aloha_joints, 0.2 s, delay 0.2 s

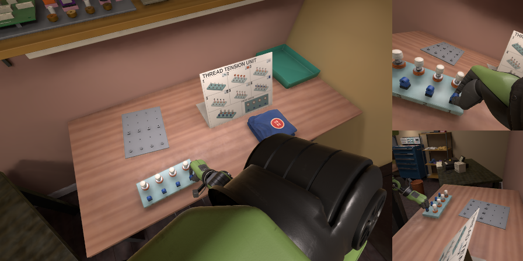R joints -32 10 107 -32 33, 314 -199 57, 15 21 -97, 93 -35 7, 0, tips 16 38 124, 17 55 125, 7 45 63, -11 43 56. Torso joints 894. Base. Head -40 57. Camera 104 -44 836, 41 -35 -84, -64 -77 0
[-0.560, 0.167, 1.865, -0.559, 0.580, 0.00, 0.016, 0.038, 0.124, 0.017, 0.055, 0.125, 0.007, 0.045, 0.063, -0.011, 0.043, 0.056, 0.894, 0.000, 0.000, 0.000, -0.698, 1.001]

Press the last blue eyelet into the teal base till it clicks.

[-0.549, 0.161, 1.817, -0.519, 0.609, 0.00, 0.019, 0.062, 0.114, 0.021, 0.031, 0.114, 0.007, 0.045, 0.063, -0.011, 0.042, 0.056, 0.894, 0.000, 0.000, 0.000, -0.698, 1.002]
